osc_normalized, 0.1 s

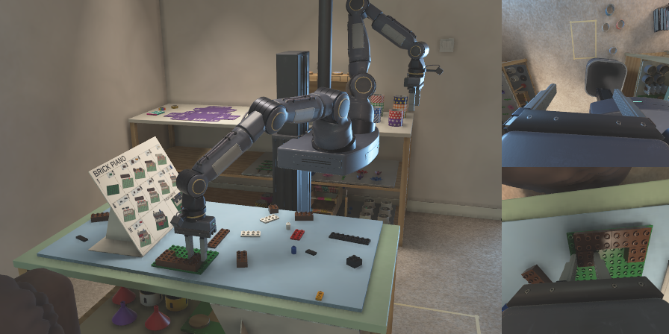R -139 -778 44, 0 1 -100, -99 -12 0, 30. L 271 264 317, 0 0 -100, 0 -100 0, 110. Base. Camera 592 -1820 719, -44 84 -31, 89 46 -3

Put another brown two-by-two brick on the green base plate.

[0.002, 0.001, -0.021, 0.000, 0.000, 0.000, 0.65, 0.001, 0.002, -0.001, 0.000, 0.000, 0.000, -1.00, 0.000, 0.000, 0.000]
